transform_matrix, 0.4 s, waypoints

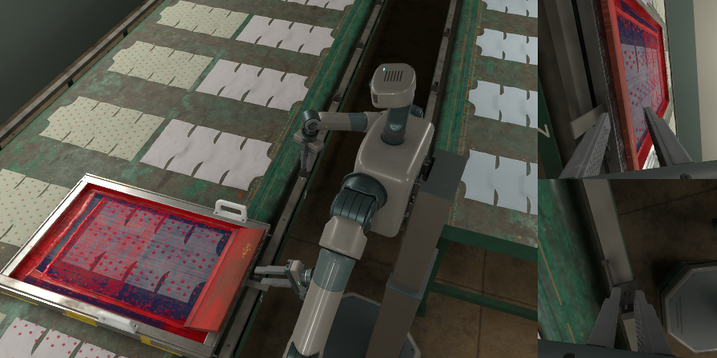R 450 -380 49, 1 0 -100, -96 27 -1, 20. L 342 256 99, 91 12 -39, 38 5 92, 50. Base. Camera -140 1219 1630, 31 -64 -70, -89 -45 2
right matrix: -0.265 -0.964 0.007 0.450 -0.964 0.265 0.001 -0.380 -0.003 -0.006 -1.000 0.049; gripper: 0.020
left matrix: -0.127 0.384 0.915 0.342 0.992 0.050 0.117 0.256 -0.001 0.922 -0.387 0.099; gripper: 0.050
base: 0.000 0.000 0.000

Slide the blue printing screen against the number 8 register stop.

right matrix: -0.267 -0.964 0.007 0.451 -0.964 0.267 0.000 -0.378 -0.002 -0.007 -1.000 0.066
left matrix: -0.178 0.400 0.899 0.409 0.982 0.130 0.137 0.291 -0.062 0.907 -0.416 0.129
